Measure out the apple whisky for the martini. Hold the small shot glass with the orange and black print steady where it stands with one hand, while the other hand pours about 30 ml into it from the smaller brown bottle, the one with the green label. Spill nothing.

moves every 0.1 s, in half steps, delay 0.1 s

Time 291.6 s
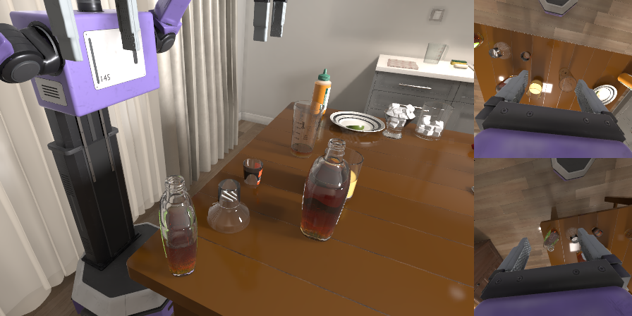C530 R453524360500600500543500590094e377503349 L519524427500600500543500590094e469484493

hold
R500504500497496503500 L497504500499496502500
R502510501494490508500 L493510496498490506500
R504526501486478517500 L484524491493478515500
R510542501477466527500 L475540486488466524500
R514558499468452538500 L467558483483452533500
R518568500460440544500 L460568479479442540500
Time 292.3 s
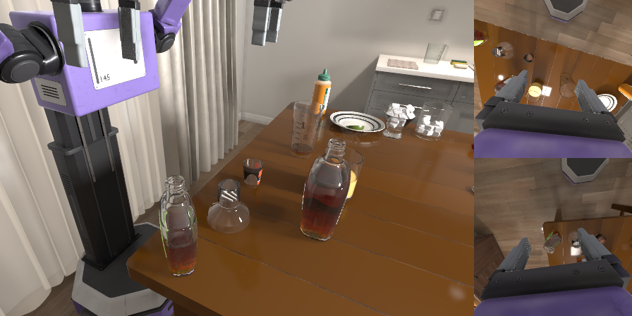C530 R454530360489599490529513595094e382499352 L516529425491599494529508595094e471484496

R521572500456434549500 L457574477477436543500
R523574498454432551500 L455574472475434545500
R524572497453432552500 L455574470475434545500
R525572498455432553500 L456572471477434546500
R530570499456432552500 L459572471477432546500
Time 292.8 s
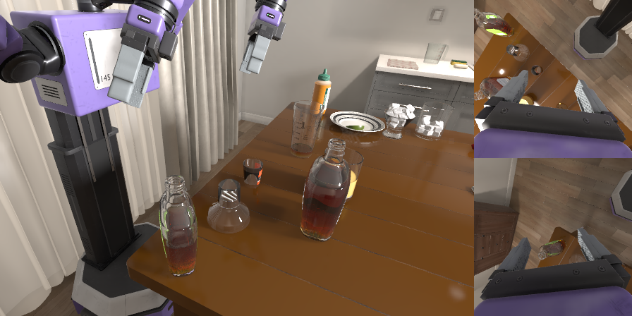C530 R459546359470579447470544584094e399491362 L506546419468589467476526594094e474482504

R531570500456432552500 L464572472477432546500
R534568500454432551500 L472578471475432545500
R534570500454432551500 L485584471475432545500
R535572499454432551500 L507596470477434543500
R536576494456432552500 L533604470478438542500
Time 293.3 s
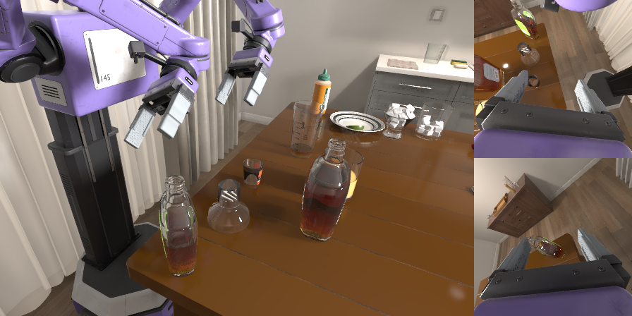C530 R466561359482543412418542538094e417491374 L500563413466568435425522563094e482487512

R536578489459434549500 L553608474480444538500
R533578486461438546500 L563604478483450533500
R527570486466446540500 L560588482485458527500
R520560488472454534500 L551572486489466519500
R513544490479466524500 L538552493491476513500
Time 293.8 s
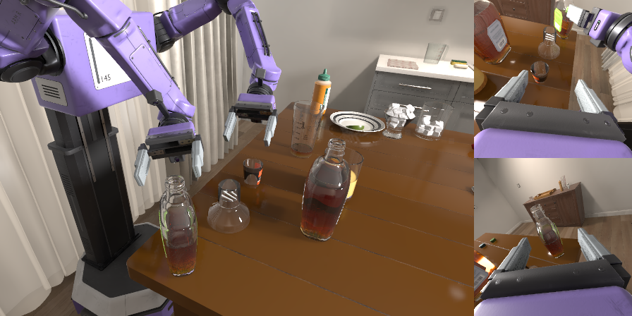C530 R473576357514515402402515489094e429497383 L510583408478552418405506529094e495505515

R508530494486478517500 L525536495494484508500
R505516497492488509500 L515520497496490505500
hold
R501500498500498500500
hold
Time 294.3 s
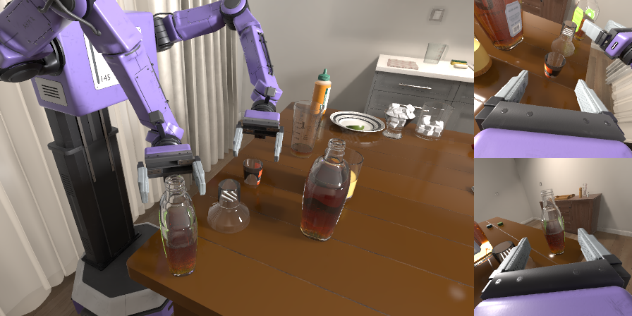C530 R475583355529507405404499471094e434502386 L516591406485547413401500517094e499515517

hold
R501500498 L500500497
R503502487 L499504492
R506504471500498500500 L497508482
R513506445 L496514468497500500500
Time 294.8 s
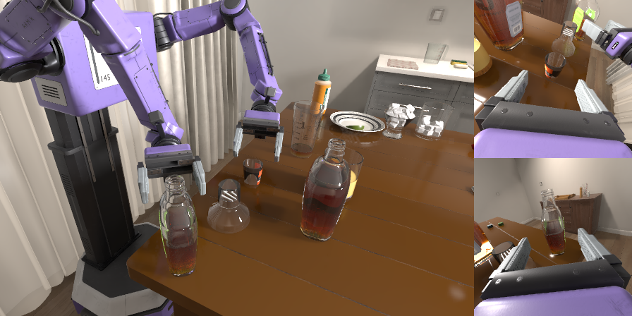C530 R475583354529507405404500471094e434502385 L515591406485547413401500517094e499516516

R518510426500498500500 L494520455
R523512417e487514463 L493524449
R525512421 L492524451500500500478
R521508432 L494520461
R517504446 L495514469
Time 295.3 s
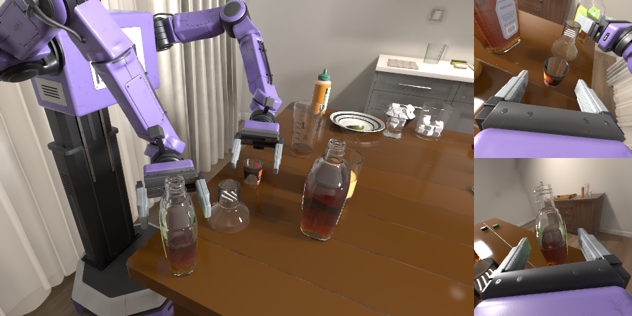C530 R480585338530507405405500470094e431505377 L514596396485546413402500517074e499522507

R511502462 L495510478
R508502478 L497506485
R503502490
hold
hold
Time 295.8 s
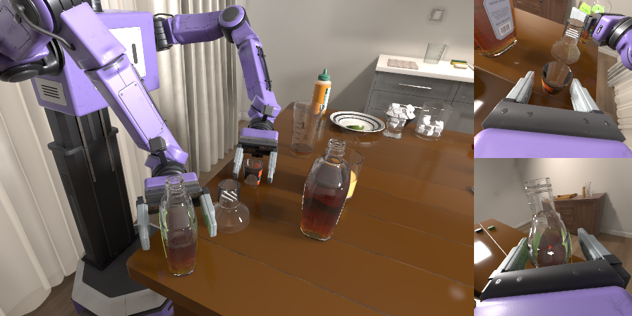C530 R482586331530507405405500470094e430507374 L513598392485546413401500517072e499524504

R500500500500500500460 L499500502500500500466
R500500500500500500460
R500500500500500500460 L500500500
R500500500500500500490
R500500500500500500490
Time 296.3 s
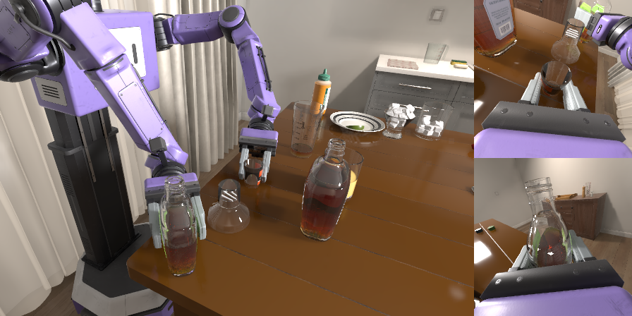C530 R482586331530507405405500470059e430507374 L513598392485546413401500517043e499524504

R500500500500500500490 L500500500500500500494
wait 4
R499488504500498500500
R499476510500498503500
R498454527499494510500
R497442550499490520500
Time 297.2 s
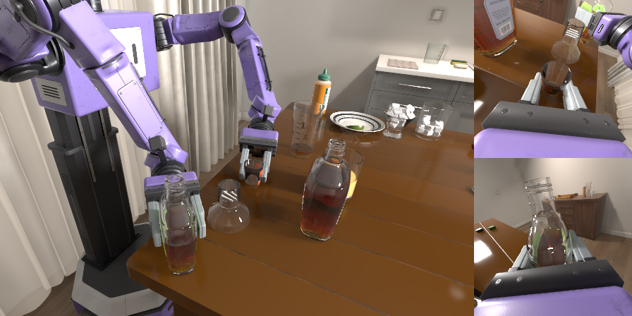C530 R482584332531508405405499469058e428503375 L513598392485546413401500517043e499524504

R494442584497484531500
R493456610495480543500
R493470625494476550500
R493480628494476553500
R498488619496474554500e492460553
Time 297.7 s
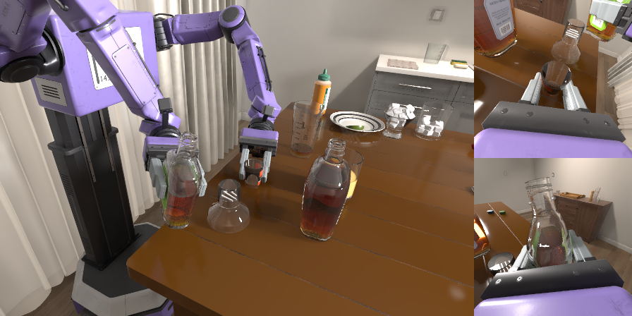C530 R481575350539515409413475458058e425492382 L513598392485546413402500517043e499524504

R506498607496474554500
R518510584496474554500
R527520567496474554500
R533528551496474557500
R535532545497474556500
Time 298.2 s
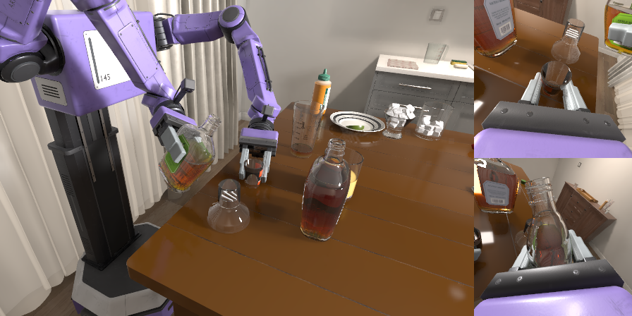C530 R483576373547533418443440444058e424486391 L513598392485546413401500517043e499524504

R533534538496478551500
R528534532495482546500
R522536524493488542500
R517534517493492536500
R514532512492496528500
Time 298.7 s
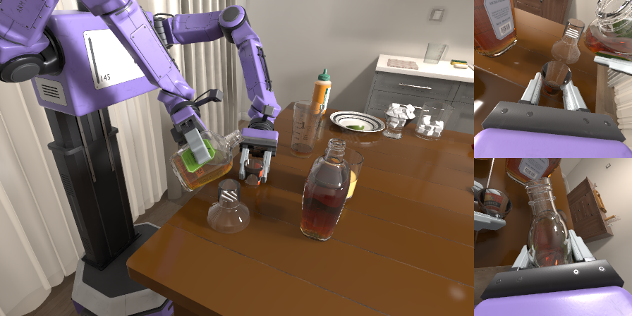C530 R490584379544546423475424440058e428489392 L513598392485546413401500517043e499524504

R511524509492498522500
R506516505494498516500
R503510503497500510500
R502504501499500504500
hold
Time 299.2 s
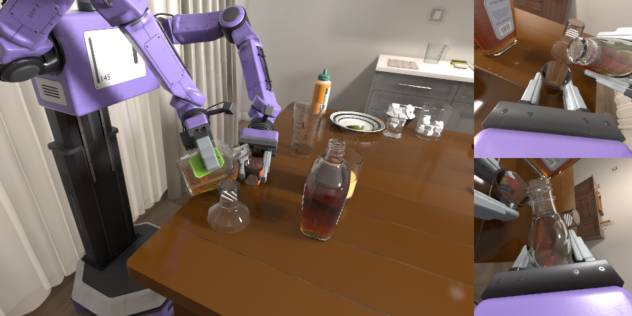C530 R492590381537550421490418444058e433494396 L513598392485546413401500517043e499524504

hold
hold
R500494500499500504500
R500492500496500507500
R502490501494500513500
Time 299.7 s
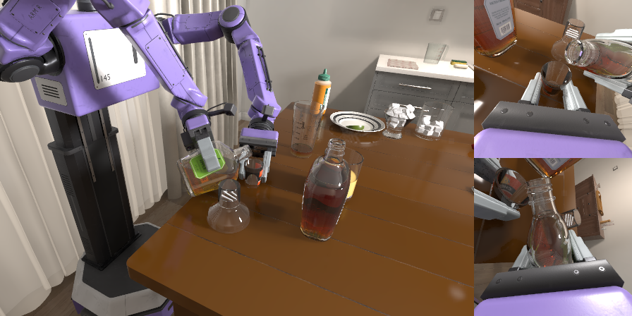C530 R492590381536550421491418444058e433494396 L513598392485546413401500517043e499524504

R502488501493500518500
R502486501493500520500
R501484498493500520500
R500486500494500516500
R500488500495500512500
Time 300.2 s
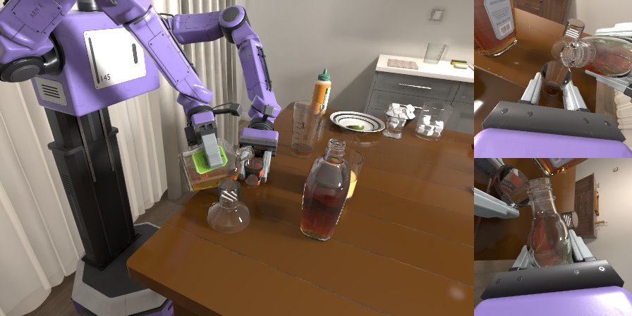C530 R493587381529551419503415448058e433493398 L513598392485546413401500517043e499524504

R499492502496500507500
R500494500496500505500
R500496500497500503500
R499496502
hold
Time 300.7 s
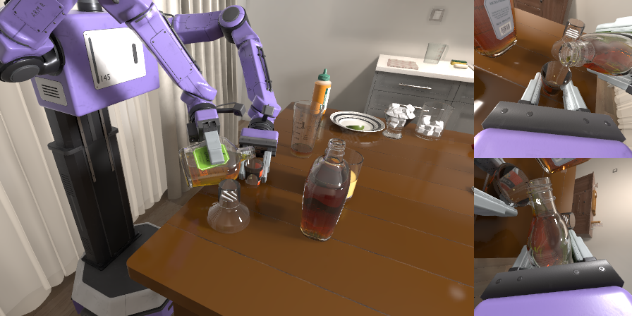C530 R493586381527550418507414450058e433493399 L513598392485546413401500517043e499524504

hold
hold
hold
hold
hold
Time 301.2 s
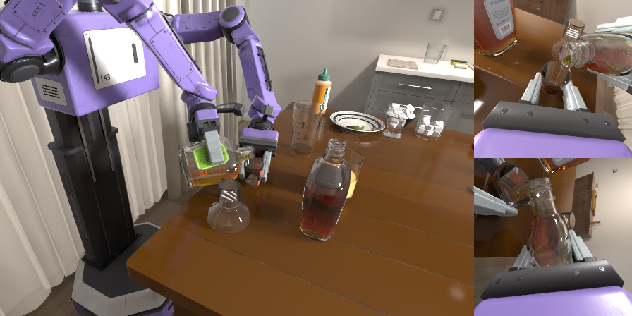C530 R493586381527550418507414450058e433493399 L513598392485546413401500517043e499524504

hold
hold
hold
hold
R500496500499500504500
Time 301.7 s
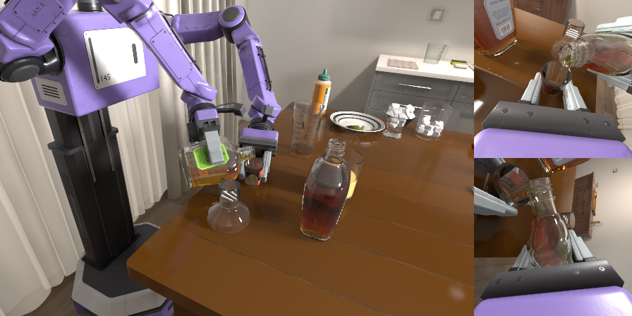C530 R493586381527550418507414450058e433493399 L513598392485546413401500517043e499524504

R500494500
R499494502499500504500
R499494502
hold
hold
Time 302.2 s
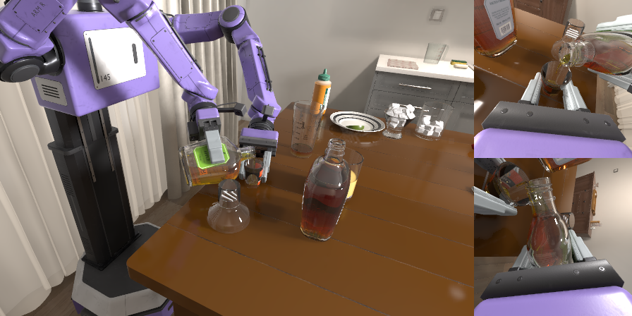C530 R493586381525551418510414450058e433493399 L513598392485546413401500517043e499524504

hold
hold
hold
hold
hold
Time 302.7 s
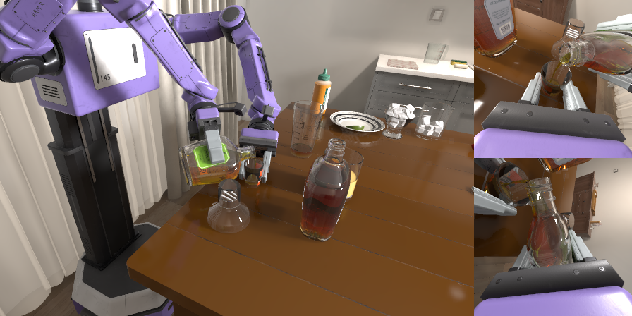C530 R493586381525551418510414450058e433493399 L513598392485546413401500517043e499524504

hold
hold
hold
R499496502497500503500
R499494502496500505500
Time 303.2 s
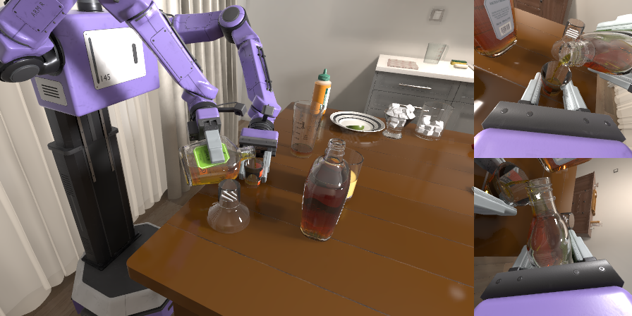C530 R493586381525551418510414450058e433493399 L513598392485546413401500517043e499524504

hold
hold
hold
hold
hold
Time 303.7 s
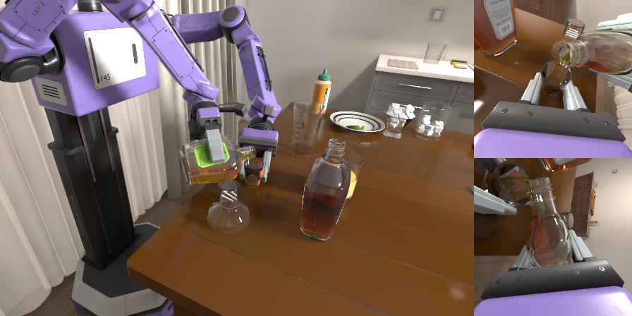C530 R493585381524550417511413451058e433493400 L513598392485546413401500517043e499524504

hold
hold
hold
hold
hold
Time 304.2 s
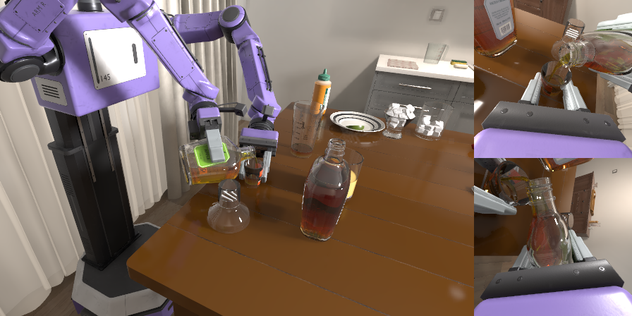C530 R493585381524550417511413451058e433493400 L513598392485546413401500517043e499524504

hold
hold
hold
hold
hold
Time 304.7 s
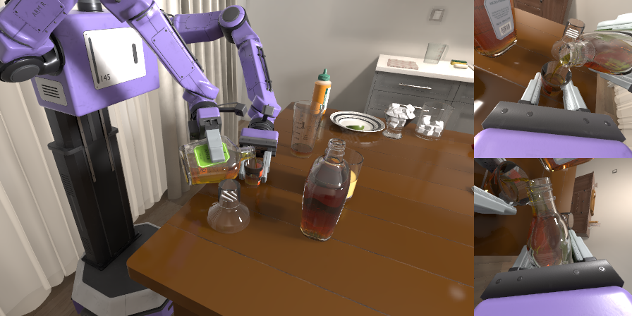C530 R493585381524550417511413451058e433493400 L513598392485546413401500517043e499524504

hold
hold
hold
hold
hold
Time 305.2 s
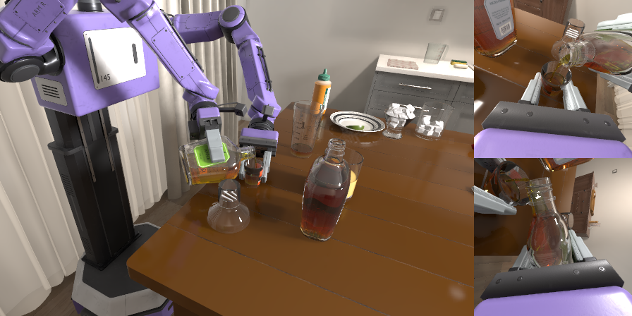C530 R493585381524550417511413451058e433493400 L513598392485546413401500517043e499524504

hold
hold
hold
hold
hold
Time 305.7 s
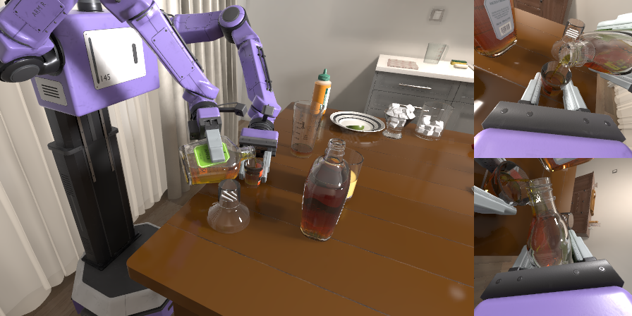C530 R493585381524550417511413451058e433493400 L513598392485546413401500517043e499524504

hold
hold
hold
hold
hold
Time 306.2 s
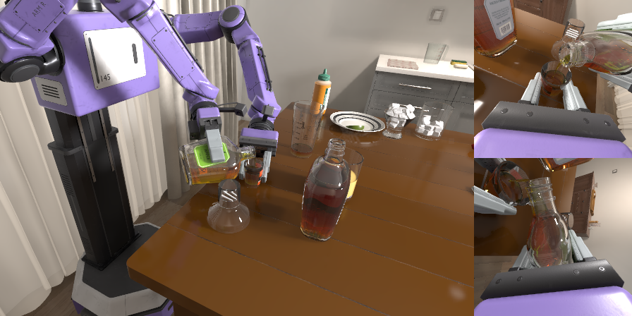C530 R493585381524550417511413451058e433493400 L513598392485546413401500517043e499524504

hold
hold
hold
hold
hold
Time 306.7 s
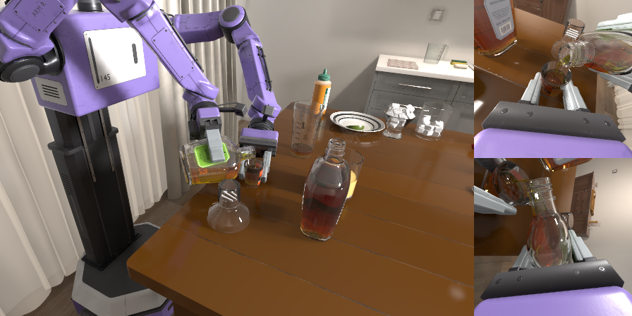C530 R493585381524550417511413451058e433493400 L513598392485546413401500517043e499524504

hold
hold
hold
hold
hold
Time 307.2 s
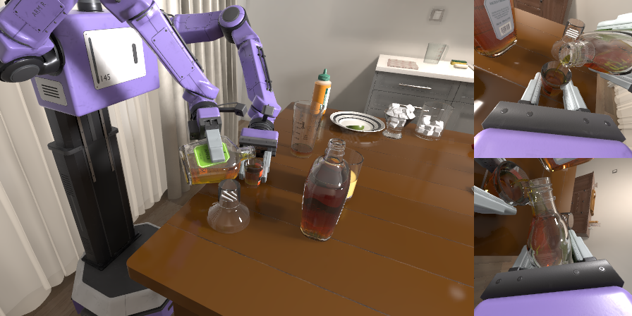C530 R493585381524550417511413451058e433493400 L513598392485546413401500517043e499524504

R499498502503500497500
R499502502504500493500
R497508500507500480500
R496512502509500471500
R492504501514500459500
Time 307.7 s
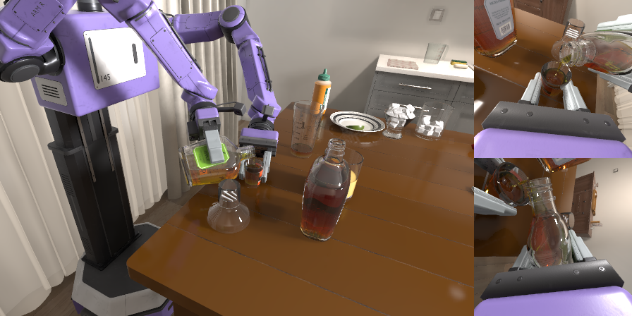C530 R492586381528550418505414449058e432493398 L513598392485546413401500517043e499524504

R488492498516500453500
R481472492516502448500
R476460485513508445500e464470480
R471454475510514445500e466472487
R469456468507518446500e474478494
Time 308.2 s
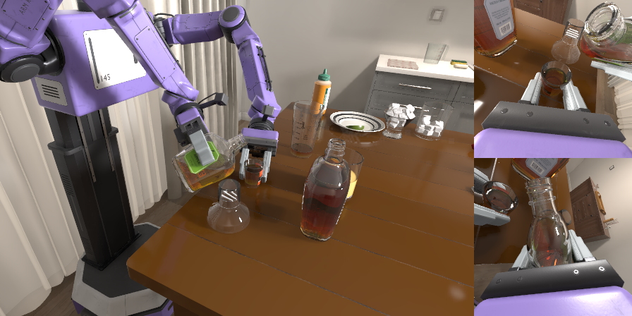C530 R489583379545545423472425440058e426488392 L513598392485546413401500517043e499524504

R466460463504522449500e483484496
R464464459503524447500
R469468450502526449500
R474476441503526447500
R484486420502526449500
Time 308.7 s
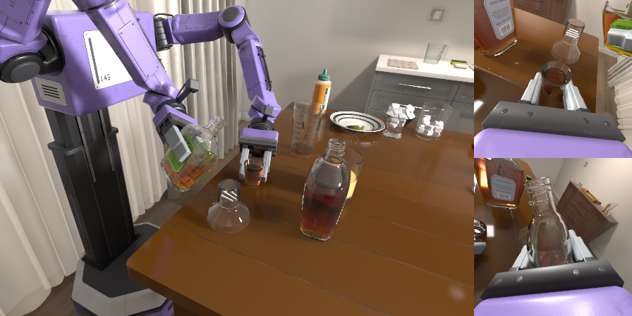C530 R482575370547529416435446446058e423486390 L513598392485546413401500517043e499524504

R492498404504524449500
R501504391503524450500
R503512385503524453500
R504516390501522456500
R505520402502520460500
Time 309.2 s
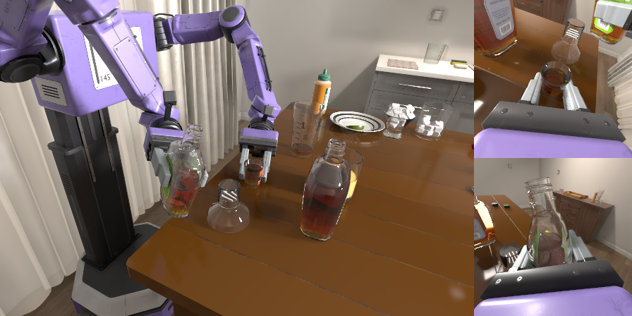C530 R481575347538514409411478459058e425494381 L513598392485546413401500517043e499524505

R504528422502514467500
R504536440502512476500e518546479
R501540462500506484500e520544488
R503536479501504490500
R501528490
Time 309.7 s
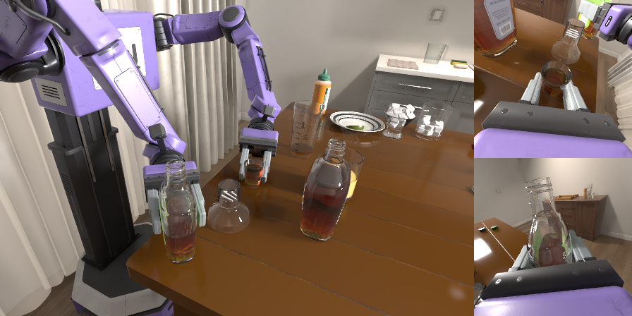C530 R482583332531507405405499468058e429504376 L513598392485546413401500517043e499524505

R501518496
R500508500
hold
hold
R499502502500500500536 L500500500500500500540
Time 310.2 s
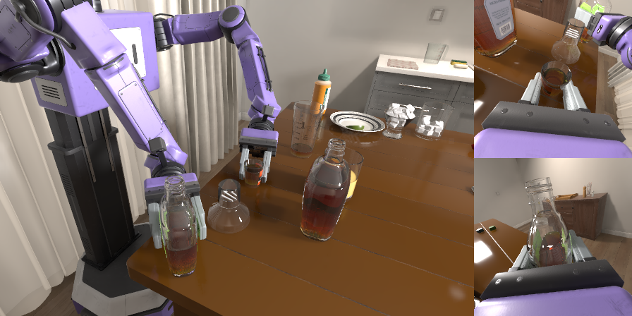C530 R482586331531507405405500469058e430506375 L513598392485546413401500517043e499524504

L500500500500500500540
L500500500500500500540
L500498500500500500518
hold
hold
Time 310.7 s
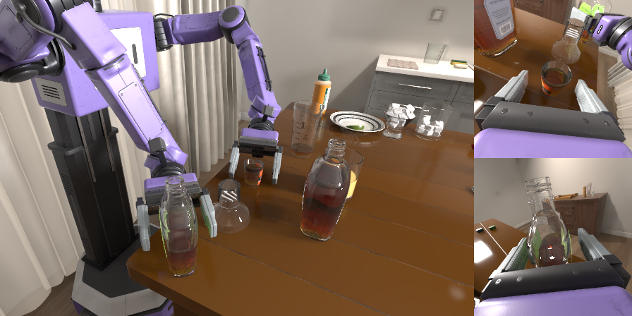C530 R482586331531507405405500469094e430506375 L513598392485546413401500517094e499524504

R498496506 L499496504
R494492516 L501490511
R489482535 L504478527
R481470560 L506464545
R474458580 L510450559
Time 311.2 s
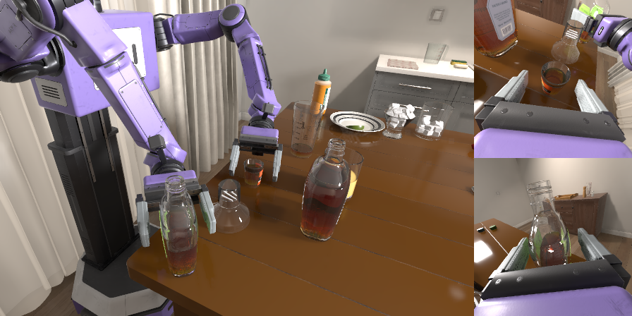C530 R481585335531507405405500469094e430503377 L514596395485546413401500517094e499521508

R469452595 L511442567
R469452592500502500500 L510444566
R474458580 L509450557
R479468561 L506464545
R486480541 L505474528
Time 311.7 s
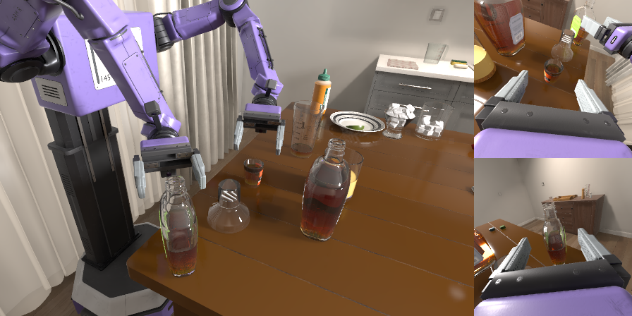C530 R475575354531507405405500469094e429494386 L516584408485546412401500517094e498510521

R491488523 L503486515
hold
hold
L500500500
hold
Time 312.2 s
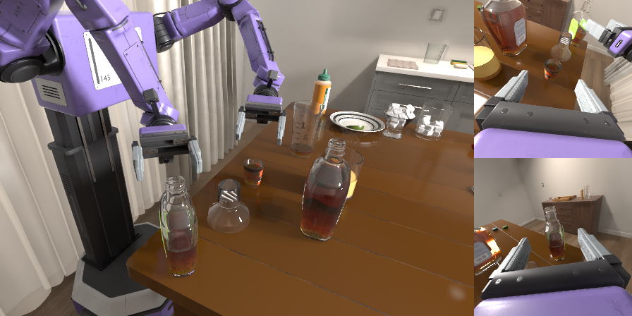C530 R473573358531507405405500469094e428493388 L517582411485546413401500517094e497508522

hold
hold
hold
hold
hold
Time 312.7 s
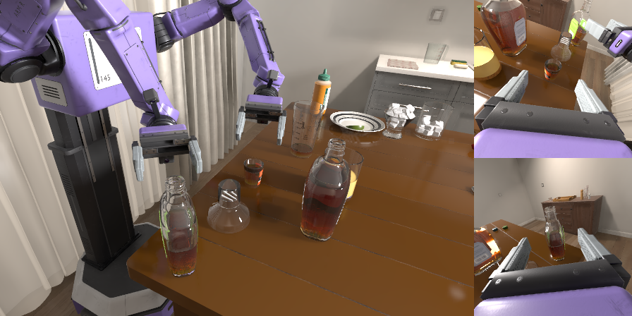C530 R473573358531507405405500469094e428493388 L517582411485546413401500517094e497508522

hold
hold
hold
hold
hold
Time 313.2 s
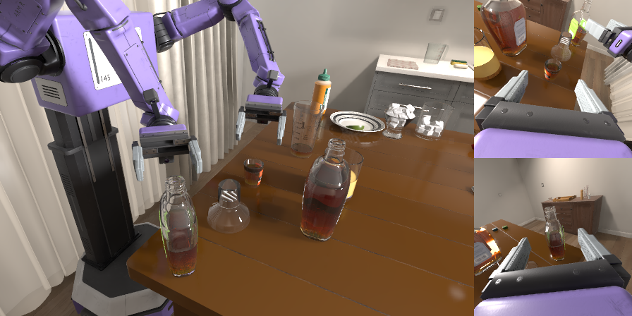C530 R473573358531507405405500469094e428493388 L517582411485546413401500517094e497508522

hold
hold
hold
hold
hold
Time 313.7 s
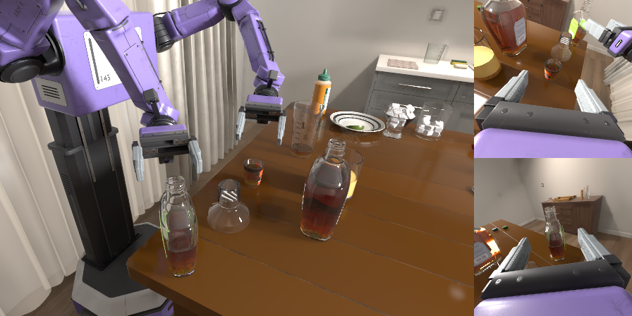C530 R473573358531507405405500469094e428493388 L517582411485546413401500517094e497508522

done
